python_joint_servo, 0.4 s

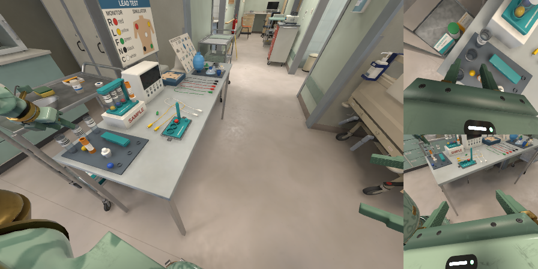R joints 25 45 18 136 -111 100 -60, 416 -215 257, 36 82 -44, 93 -32 17, 110. L joints 67 117 -76 97 108 -49 -153, 345 705 136, 42 25 -87, 50 -87 -1, 44. Torso joints 235. Base. Camera 186 32 492, 66 28 -70, 39 -92 0
right.servo_j([0.441, 0.777, 0.309, 2.367, -1.933, 1.746, -1.056])
right.gripper.move(0.110)
left.servo_j([1.169, 2.039, -1.320, 1.699, 1.889, -0.847, -2.668])
left.gripper.move(0.044)
torso.move(0.235)
base.move(0.000, 0.000, 0.000)

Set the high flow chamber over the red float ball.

left.servo_j([1.156, 1.943, -1.371, 1.614, 1.841, -0.775, -2.681])
